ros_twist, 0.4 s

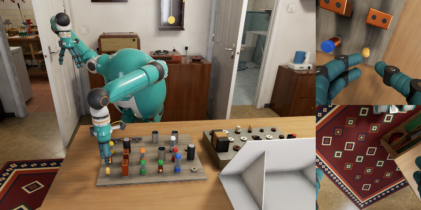R 301 -219 314, 0 0 -100, 0 100 0, 126, tips 0 -75 146, 12 74 147, -12 74 147. L 670 318 104, -1 0 -100, 69 73 0, 18, tips 0 18 145, 12 -17 146, -12 -17 146. Base. Camera 1157 780 610, -81 -41 -41, -45 89 0

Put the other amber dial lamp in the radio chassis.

right_twist: {linear: {x: 0.000, y: 0.000, z: 0.000}, angular: {x: 0.00, y: 0.00, z: 0.00}}
right_gripper: {position: 0.126}
right_thumb: {thumb_x: 0.000, thumb_y: 0.000, thumb_z: 0.000}
right_index: {index_x: 0.000, index_y: 0.000, index_z: 0.000}
right_middle: {middle_x: 0.000, middle_y: 0.000, middle_z: 0.000}
left_twist: {linear: {x: -0.001, y: 0.000, z: -0.110}, angular: {x: 0.00, y: 0.00, z: 0.00}}
left_gripper: {position: 0.017}
left_thumb: {thumb_x: 0.000, thumb_y: 0.005, thumb_z: 0.000}
left_index: {index_x: 0.000, index_y: -0.003, index_z: 0.000}
left_middle: {middle_x: 0.000, middle_y: -0.002, middle_z: 0.003}
cmd_vel: {linear: {x: 0.000, y: 0.000}, angular: {z: 0.000}}
